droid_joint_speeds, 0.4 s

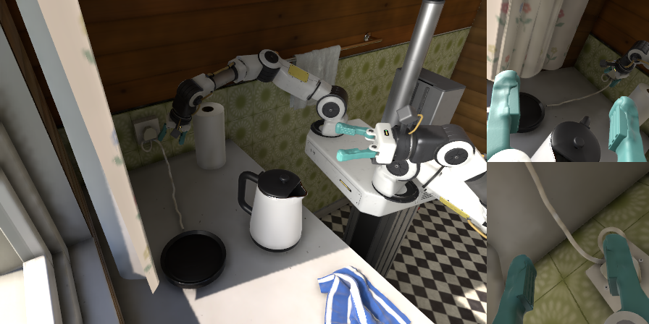R joints 39 62 73 71 98 -73 -54, 635 -243 186, 36 -26 -89, 92 -4 39, 55. L joints 112 105 137 137 121 -46 4, 354 251 410, 85 -52 -7, -51 -85 11, 72. Torso joints 697. Camera 723 674 747, -28 -75 -60, -94 35 0

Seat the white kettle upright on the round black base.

[0.46, -0.12, 0.43, 0.69, 0.25, 0.18, 0.72, 0.32, 0.00, 0.00, 0.00, 0.00, 0.00, 0.00, 0.00, 0.00, 0.000]
